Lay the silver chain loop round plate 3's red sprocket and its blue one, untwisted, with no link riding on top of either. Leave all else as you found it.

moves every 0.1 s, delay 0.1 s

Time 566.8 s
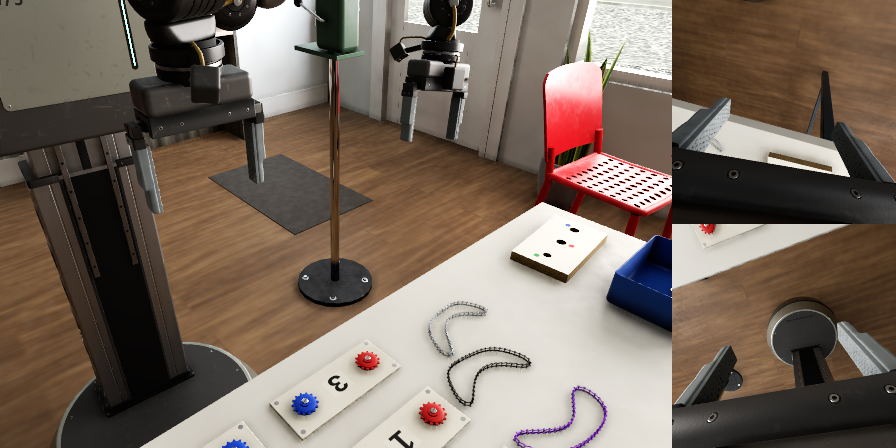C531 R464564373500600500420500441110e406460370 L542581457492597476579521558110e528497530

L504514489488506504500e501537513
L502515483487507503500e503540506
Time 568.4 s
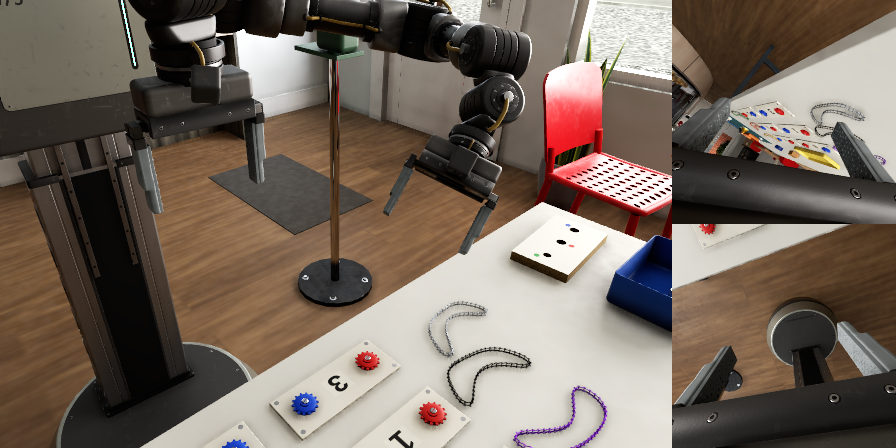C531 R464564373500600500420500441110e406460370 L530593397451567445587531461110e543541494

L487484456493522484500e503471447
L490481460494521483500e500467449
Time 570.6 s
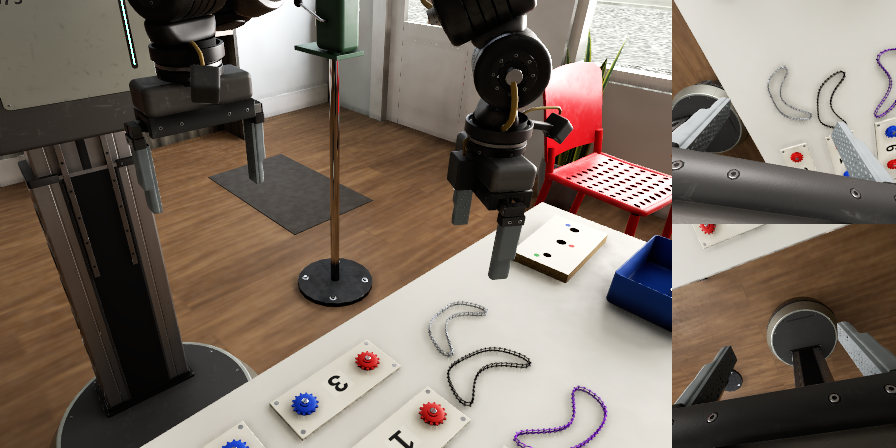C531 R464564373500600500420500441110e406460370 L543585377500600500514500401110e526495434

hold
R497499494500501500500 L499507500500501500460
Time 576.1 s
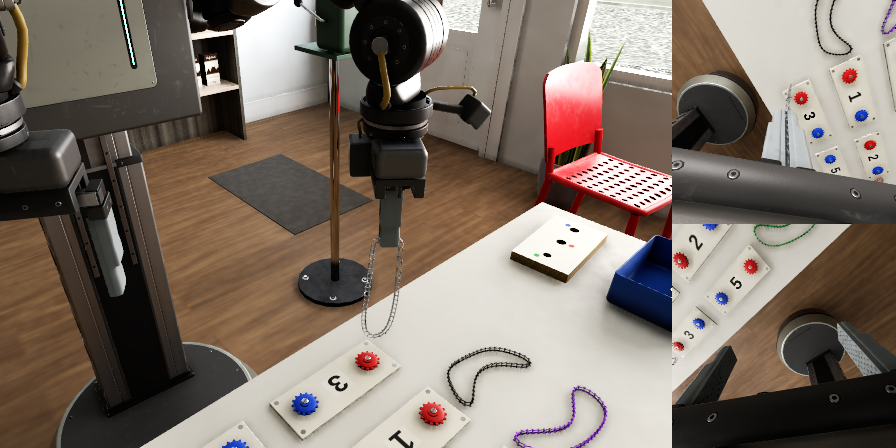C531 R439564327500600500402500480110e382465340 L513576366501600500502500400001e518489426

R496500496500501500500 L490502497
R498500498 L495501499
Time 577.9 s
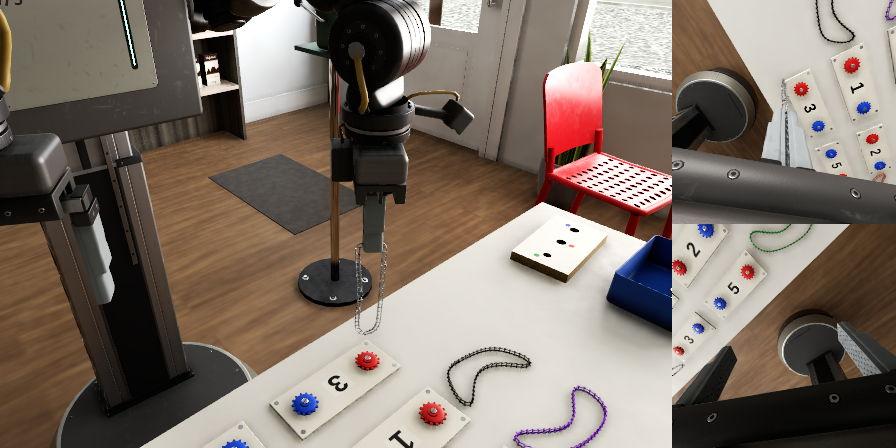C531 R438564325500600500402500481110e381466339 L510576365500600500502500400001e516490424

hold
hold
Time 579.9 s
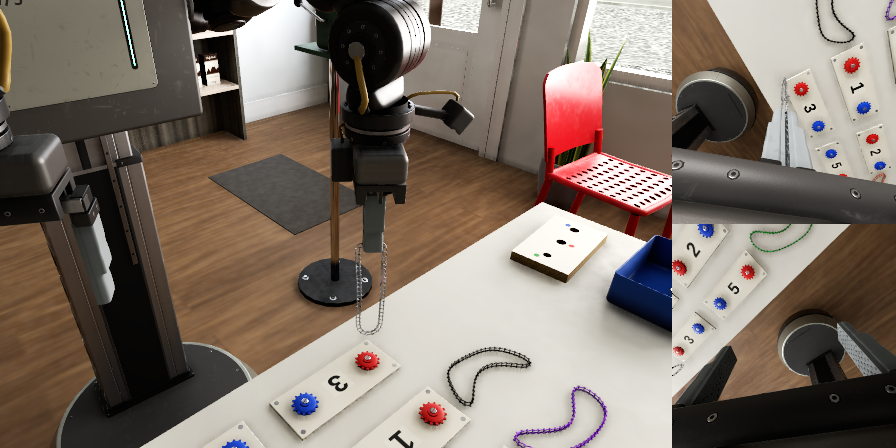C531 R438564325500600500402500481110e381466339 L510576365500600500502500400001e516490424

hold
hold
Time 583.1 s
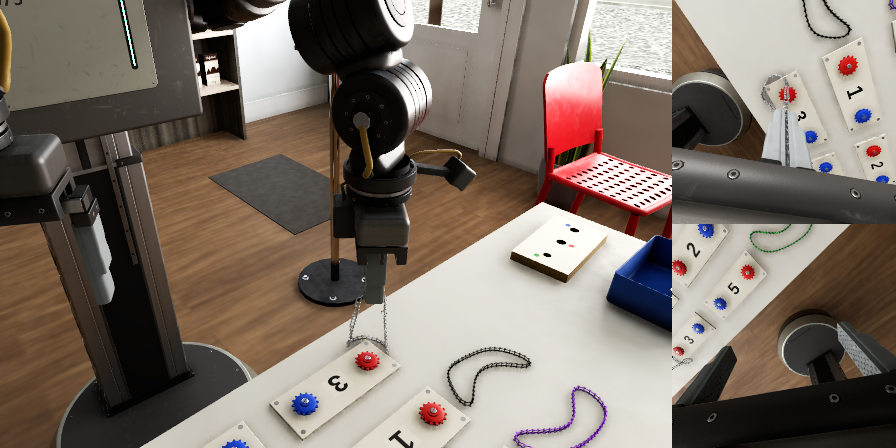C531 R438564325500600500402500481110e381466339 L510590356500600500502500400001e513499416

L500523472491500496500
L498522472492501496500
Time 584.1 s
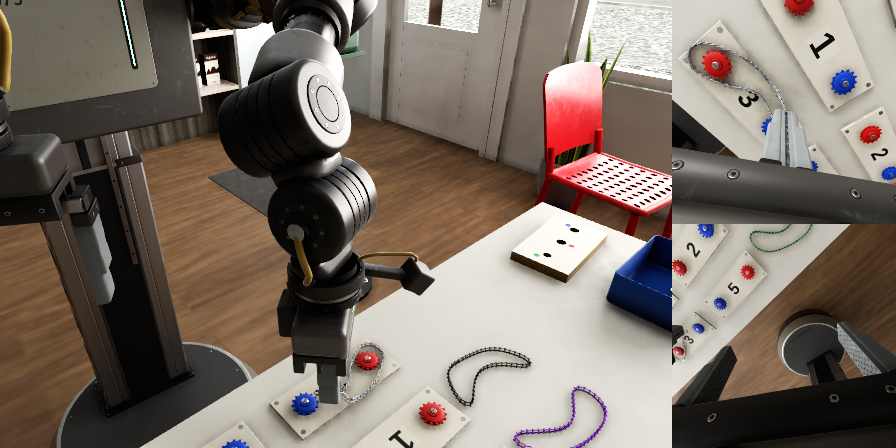C531 R438564325500600500402500481110e381466339 L497605338501600495486496401001e496514400

L477506501503511500500
L482505501502513500500
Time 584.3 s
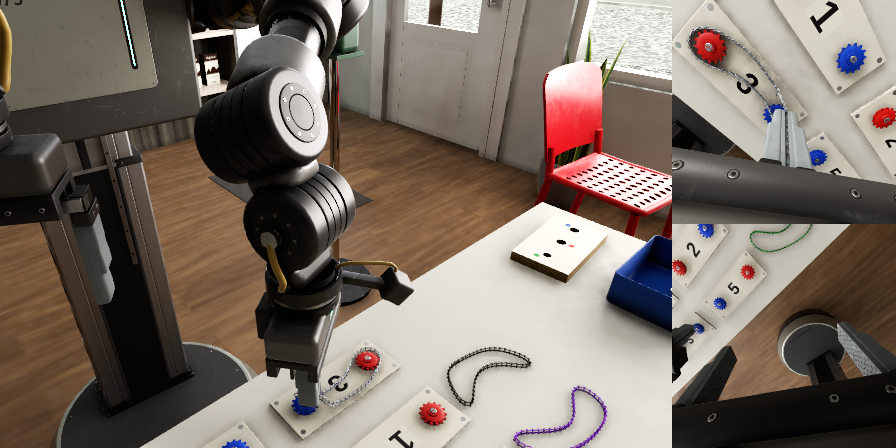C531 R438564325500600500402500481110e381466339 L491607338501600497479498402001e493515399

L487505502502516500500
L493505503502521500500
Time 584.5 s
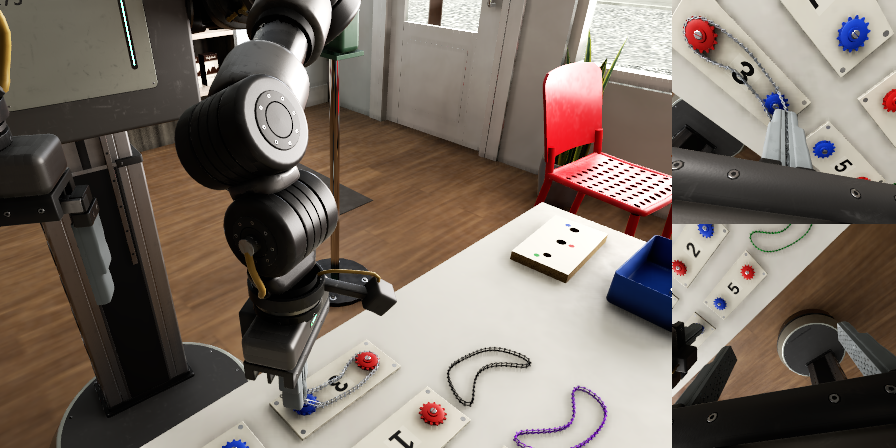C531 R438564325500600500402500481110e381466339 L488608338501600499470499405001e491515398

L496506504501525500500
L499505504500529500500e505502502
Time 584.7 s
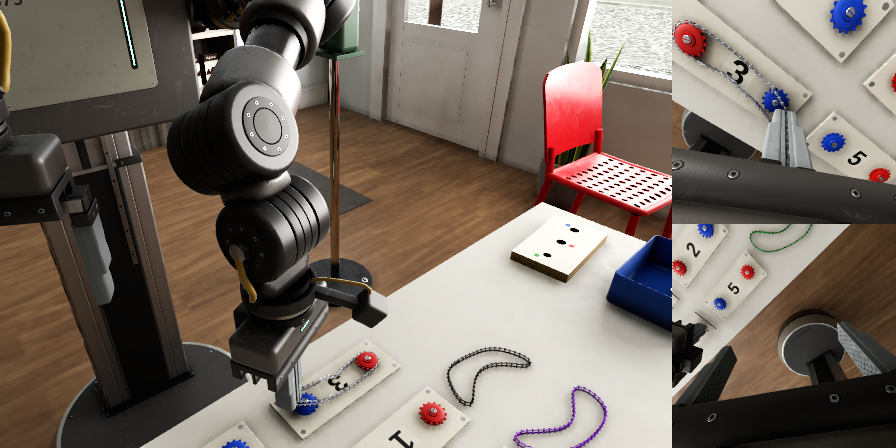C531 R438564325500600500402500481110e381466339 L487609339501600500456500410001e489515397

L500504503500530500500e505502502
L501502499500523501500e501502500
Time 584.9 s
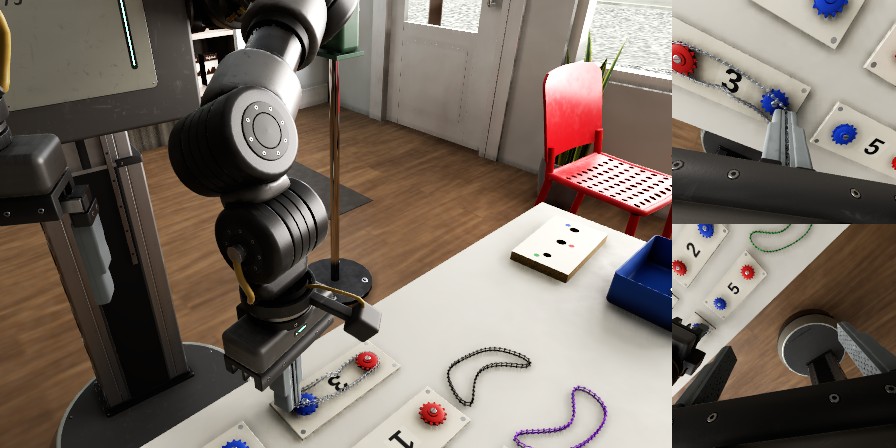C531 R438564325500600500402500481110e381466339 L486610340501600500438500421001e490515397

L503501495500516500500
L505501491500512500500e494508495
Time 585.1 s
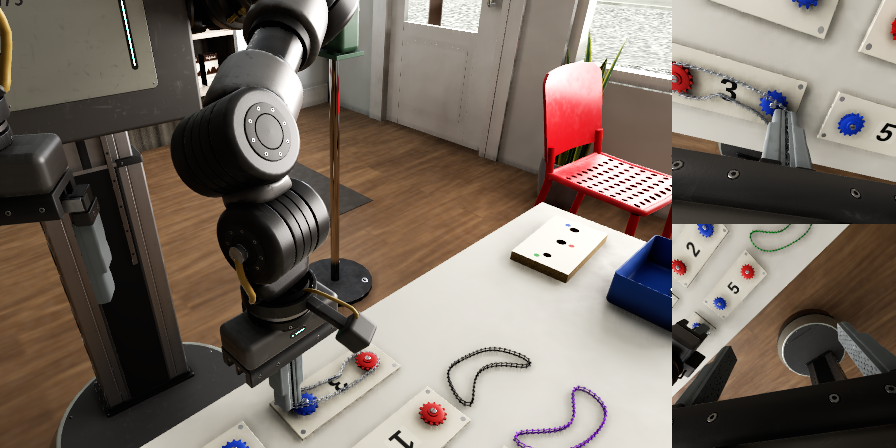C531 R438564325500600500402500481110e381466339 L487610340500600500427500432001e490515397

L506502490500511500500e491511495
L506501492500508500500e491510496
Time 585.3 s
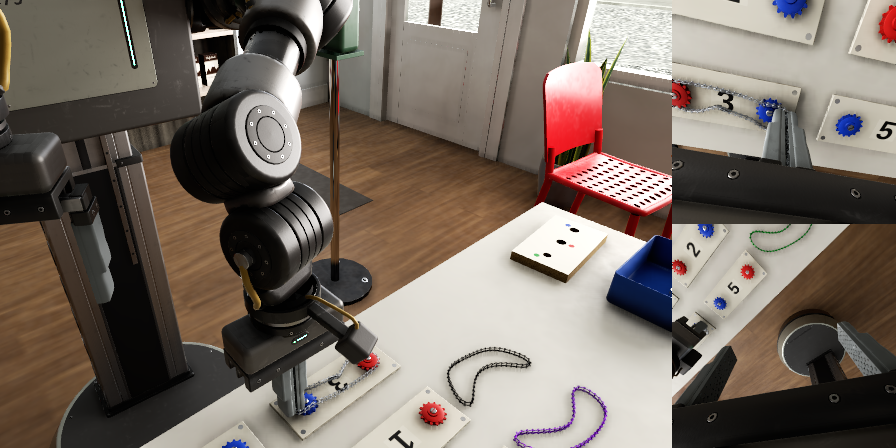C531 R438564325500600500402500481110e381466339 L488610338500600500421500438001e488516397

L506500494e493507496
L504500497499493500500e498507499
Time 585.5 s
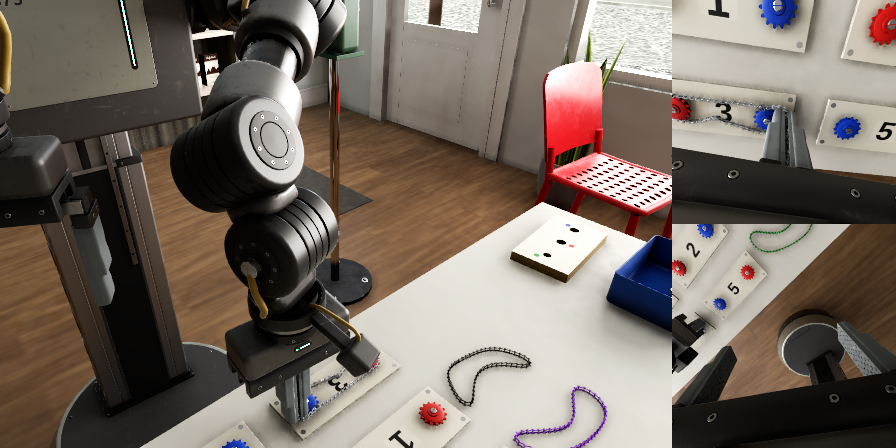C531 R438564325500600500402500481110e381466339 L489610336500600500418500442001e487518396

L501501500500484500500e500506499
L498500502500485500500
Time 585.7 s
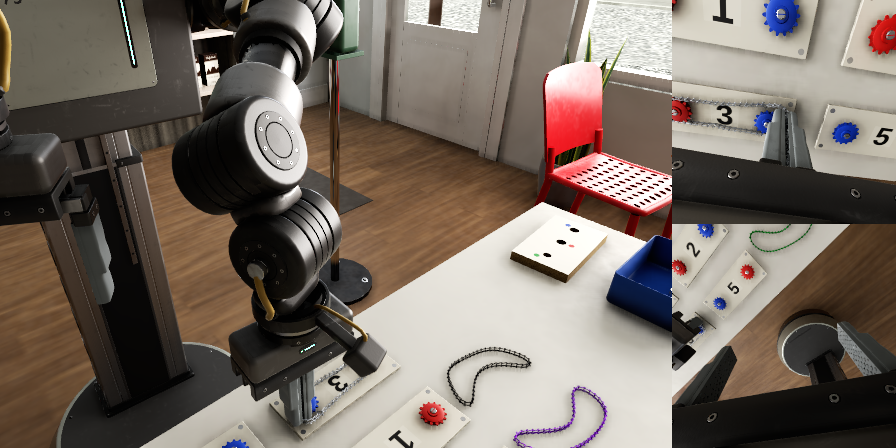C531 R438564325500600500402500481110e381466339 L489610336500600500422500437001e486520395

L496500503500491500500
L496499502500496500500
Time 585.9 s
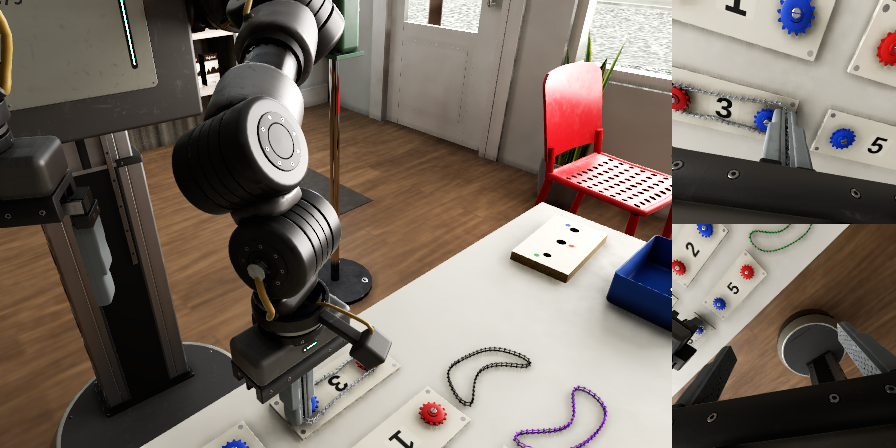C531 R438564325500600500402500481110e381466339 L489611336500600500429500430001e486520395

hold
hold
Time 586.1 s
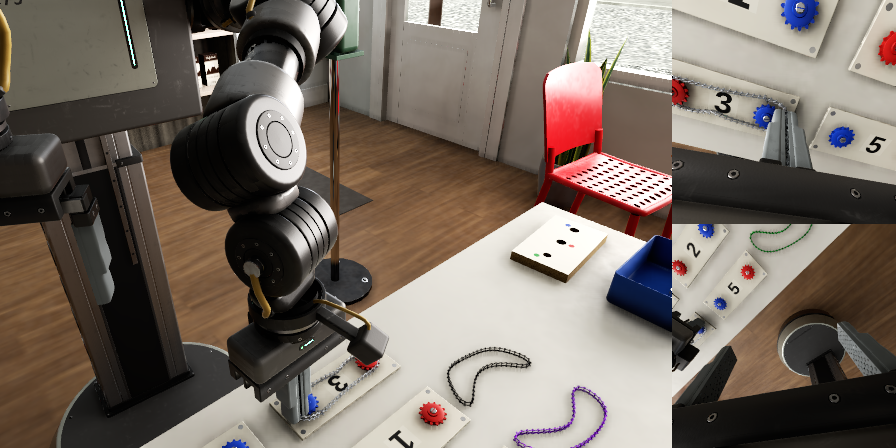C531 R438564325500600500402500481110e381466339 L489610336500600500430500428001e487520396

hold
hold
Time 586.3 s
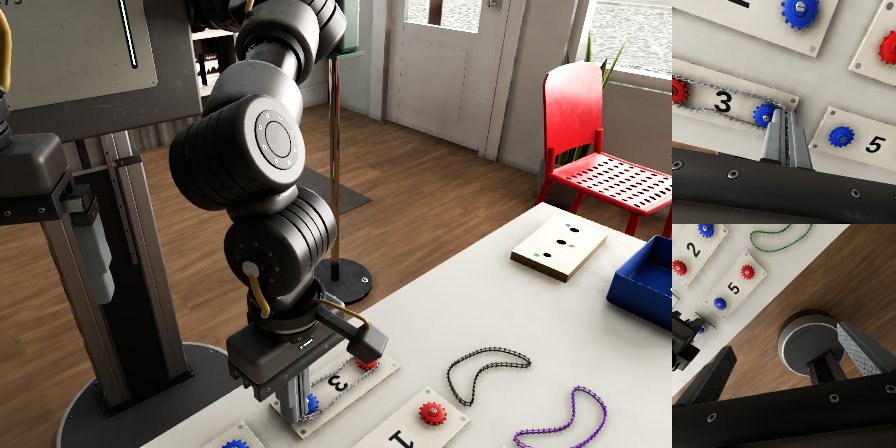C531 R438564325500600500402500481110e381466339 L489610336500600500430500428001e487520395

hold
hold
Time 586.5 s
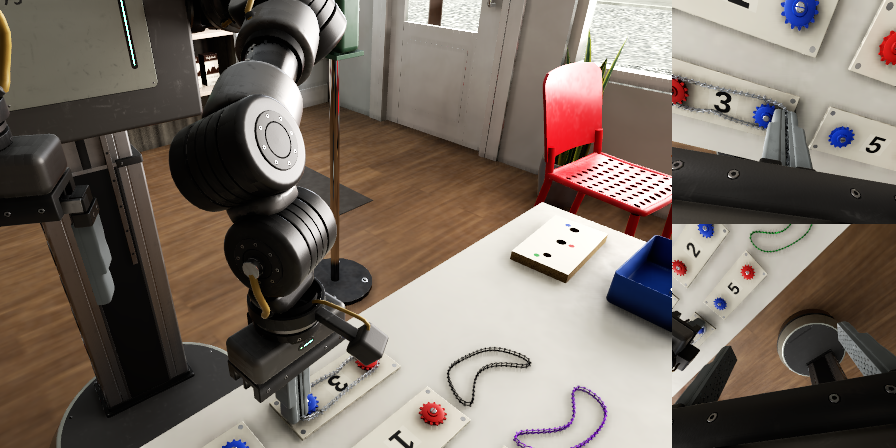C531 R438564325500600500402500481110e381466339 L489610336500600500430500428001e487520395

hold
hold
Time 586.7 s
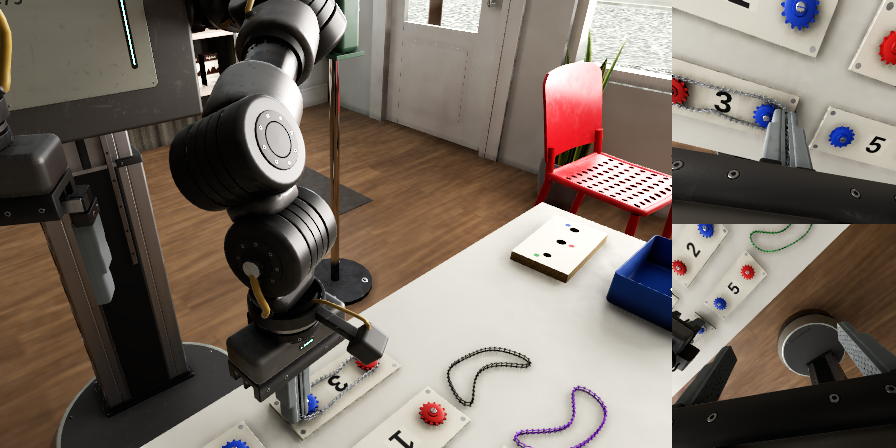C531 R438564325500600500402500481110e381466339 L489610336500600500430500428001e487520395

hold
hold
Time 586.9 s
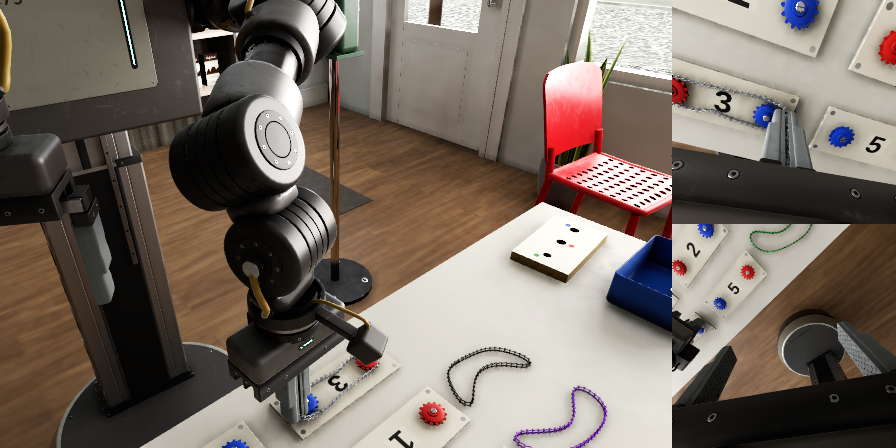C531 R438564325500600500402500481110e381466339 L489610336500600500430500428001e487520395

hold
hold
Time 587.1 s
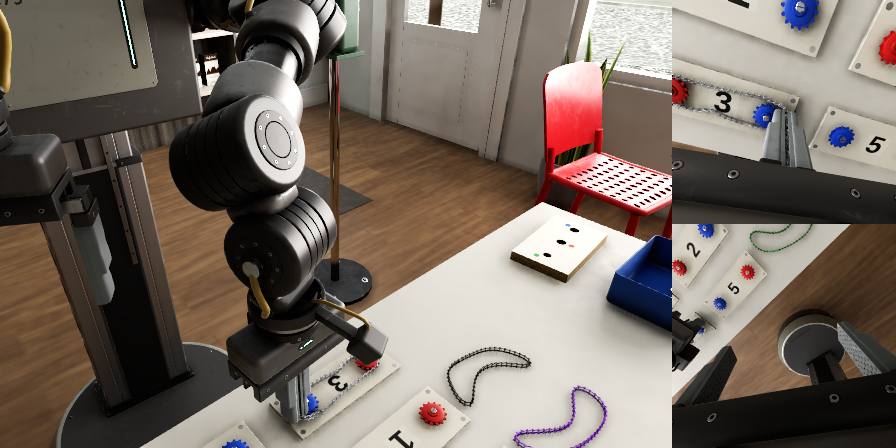C531 R438564325500600500402500481110e381466339 L489610336500600500430500428001e487520395

hold
hold
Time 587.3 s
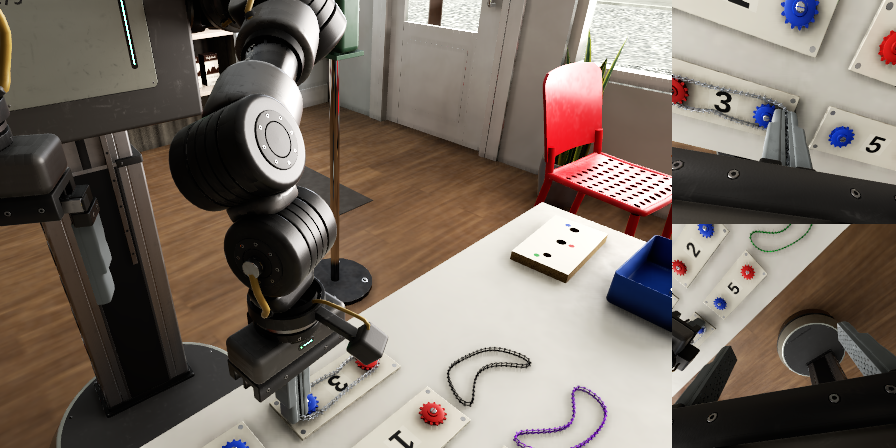C531 R438564325500600500402500481110e381466339 L489610336500600500430500428001e487520395

hold
hold
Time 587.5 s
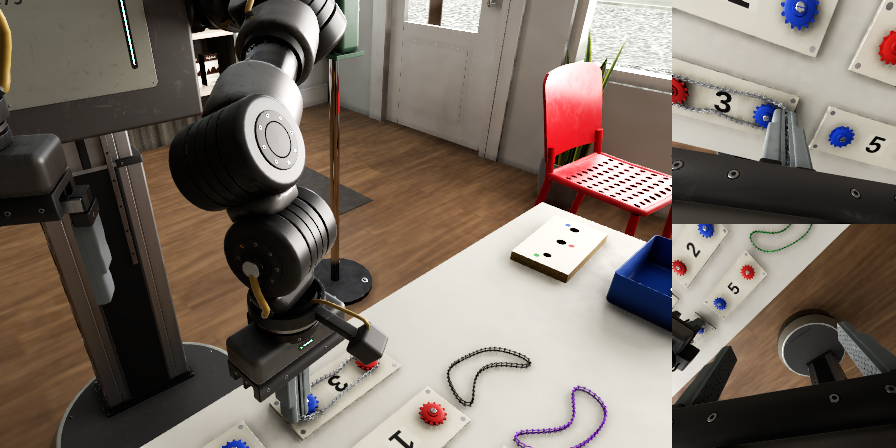C531 R438564325500600500402500481110e381466339 L489610336500600500430500428001e487520395

hold
L499500500500500500510
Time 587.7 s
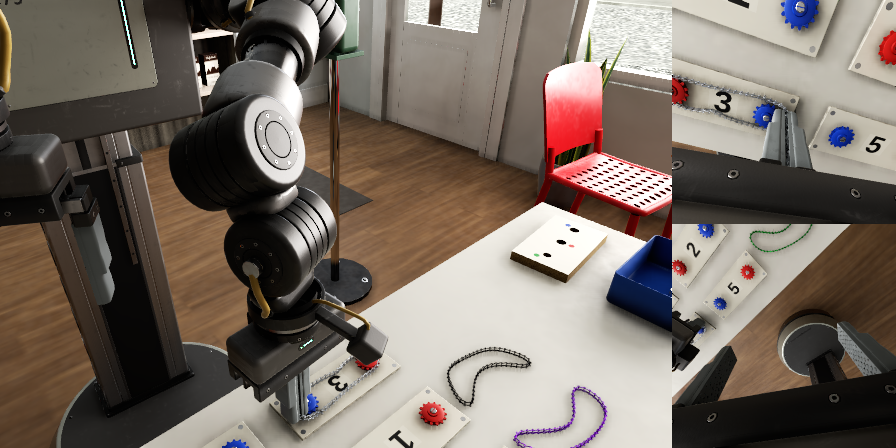C531 R438564325500600500402500481110e381466339 L489610336500600500430500428001e487520395

L499499500500500500508
hold
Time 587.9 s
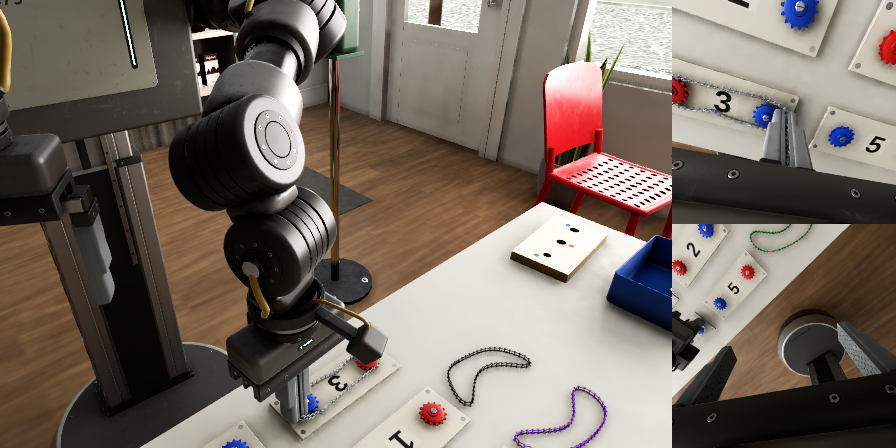C531 R438564325500600500402500481110e381466339 L488610336500600500430500428003e487520395

hold
L501496501
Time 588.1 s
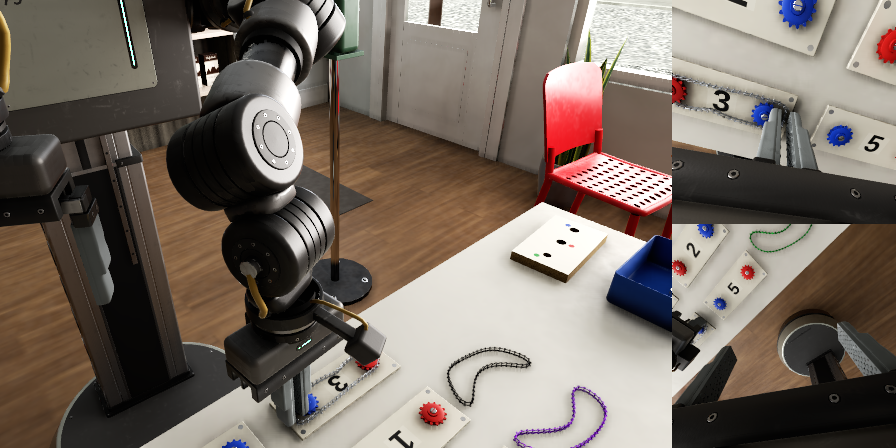C531 R438564325500600500402500481110e381466339 L488610336500600500430500428008e487520395

L501492501500500500540
L501488501500500500540
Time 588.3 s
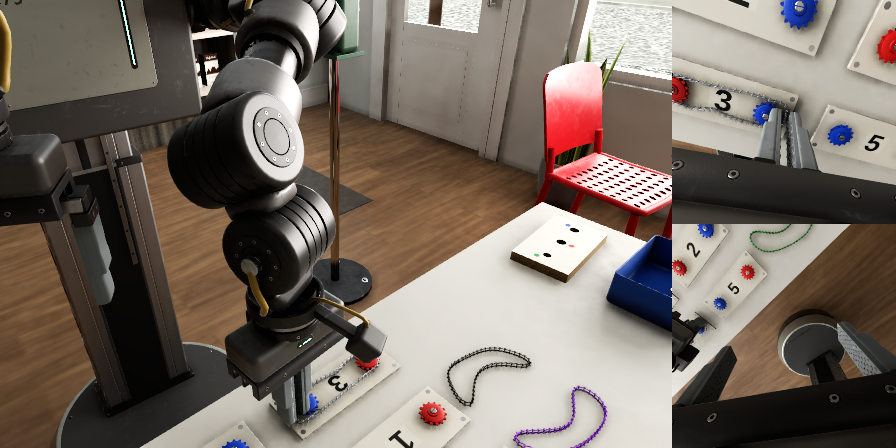C531 R438564325500600500402500481110e381466339 L488609336500600500430500428008e487520396

L501486502500500500540
L503482504499501500538
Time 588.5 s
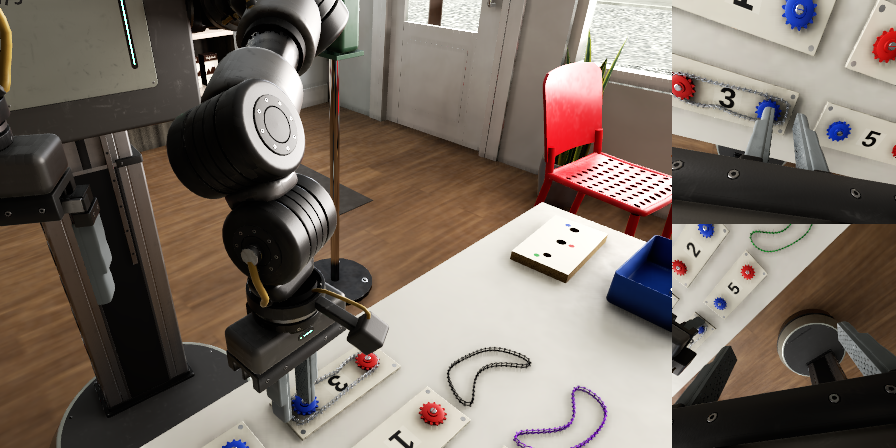C531 R438564325500600500402500481110e381466339 L489607337500600500430500428029e487518396

L505479506
L508478510499502500500
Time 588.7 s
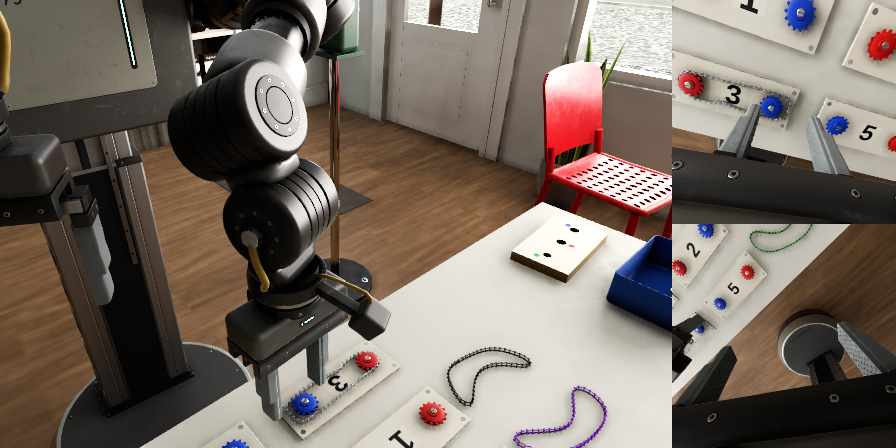C531 R438564325500600500402500481110e381466339 L489603337500600499430500429058e489515397

L511477513499503499500
L514478517499504499500
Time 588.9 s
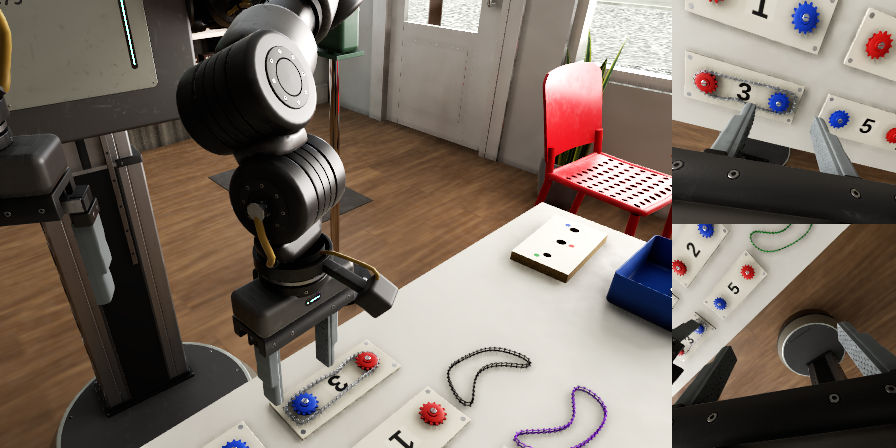C531 R438564325500600500402500481110e381466339 L491599339501600498429499430060e492511399

L516479518499504500500
L515484517499504500500
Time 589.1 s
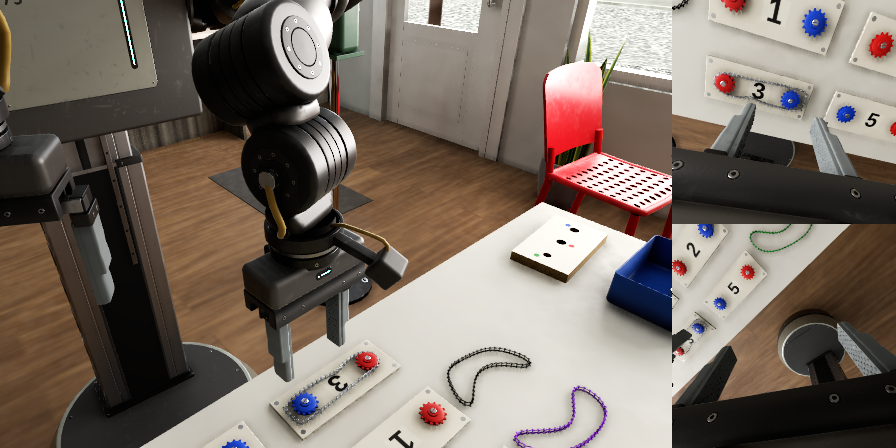C531 R438564325500600500402500481110e381466339 L494594343501600498427499432060e497507402

L512489514499503500500
L506494507
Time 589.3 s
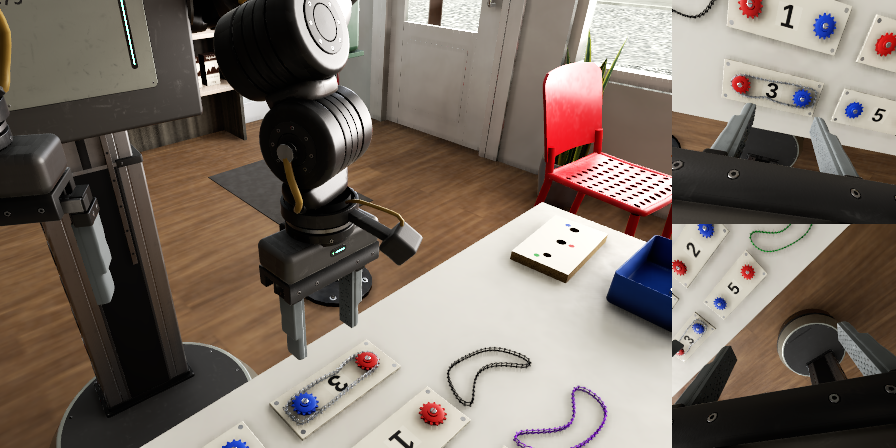C531 R438564325500600500402500481110e381466339 L497591346501600497425499434060e502504406

hold
L499500500
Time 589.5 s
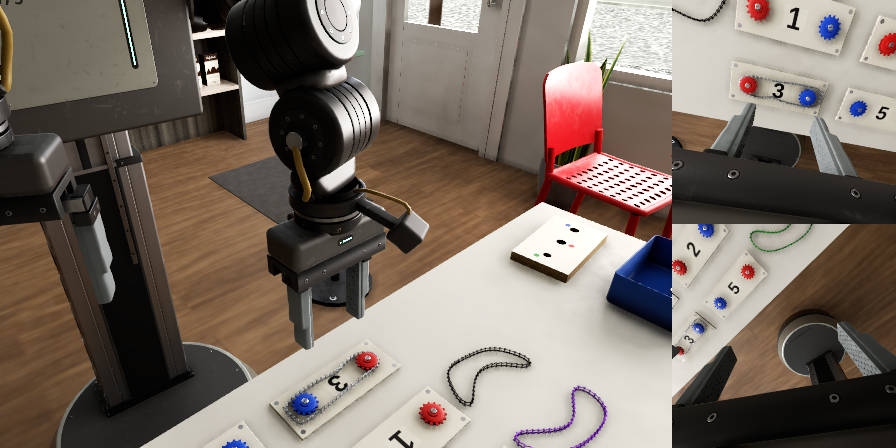C531 R438564325500600500402500481110e381466339 L498590347501600496425498434060e505502408

hold
hold
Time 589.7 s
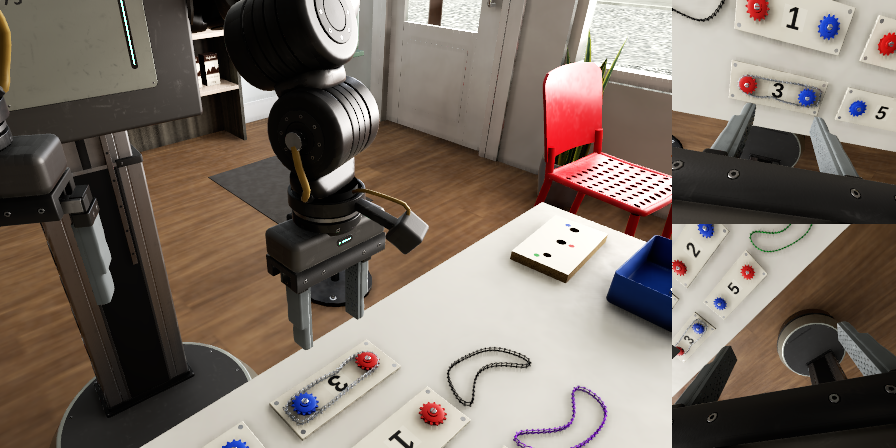C531 R438564325500600500402500481110e381466339 L498590347501600496425499434060e505502408

hold
hold
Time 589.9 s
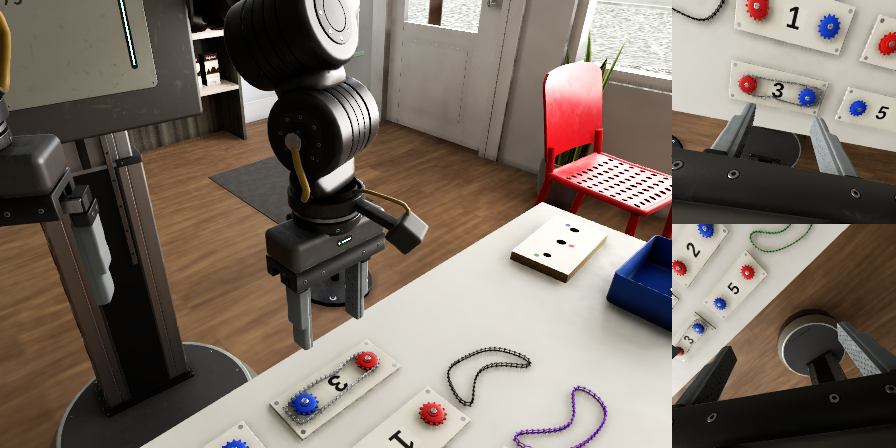C531 R438564325500600500402500481110e381466339 L498590347501600496425498434060e505502408

hold
hold
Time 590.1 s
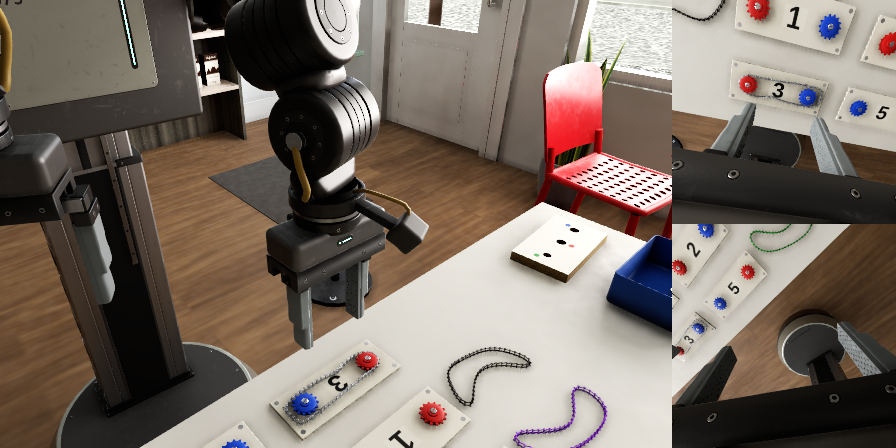C531 R438564325500600500402500481110e381466339 L498590347501600496425498434060e505502408

hold
hold
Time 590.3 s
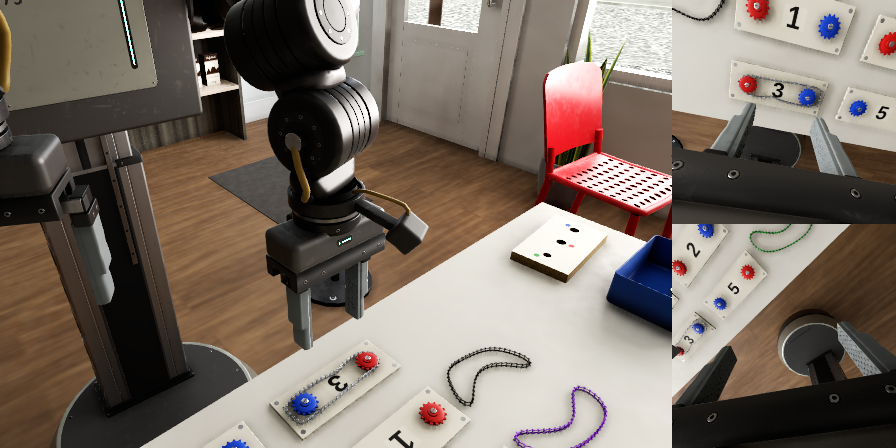C531 R438564325500600500402500481110e381466339 L498590347501600496425499434060e505502408

hold
hold
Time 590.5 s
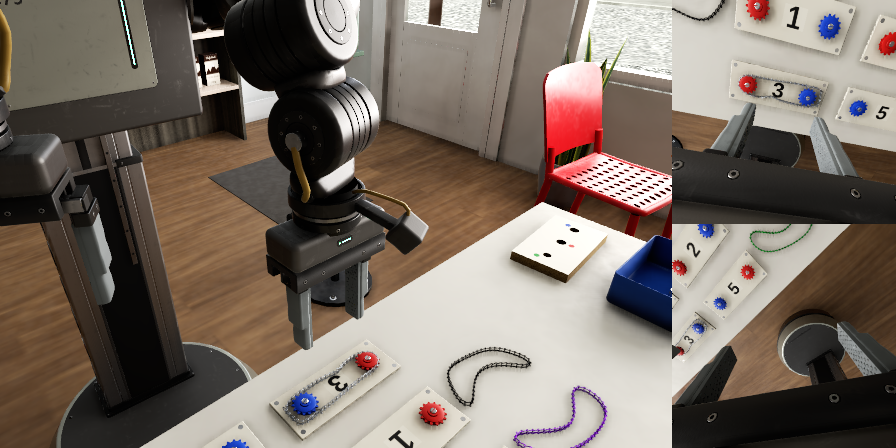C531 R438564325500600500402500481110e381466339 L498590347501600496425499434060e505502408

hold
hold
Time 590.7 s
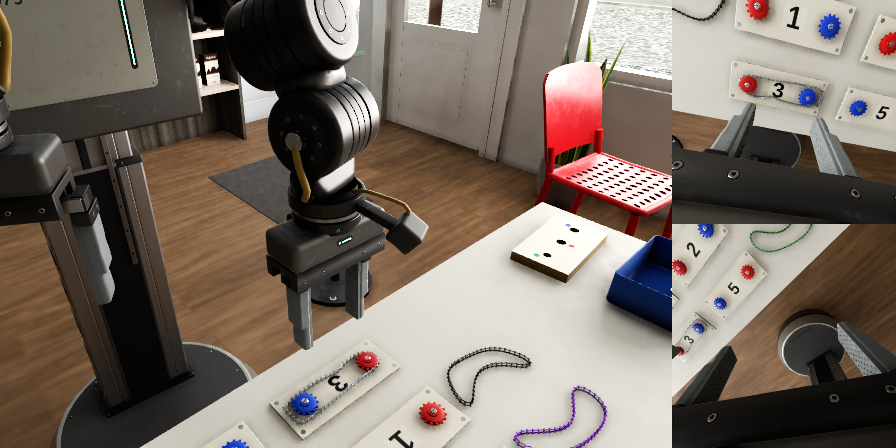C531 R438564325500600500402500481110e381466339 L498590347501600496425499434060e505502408

done
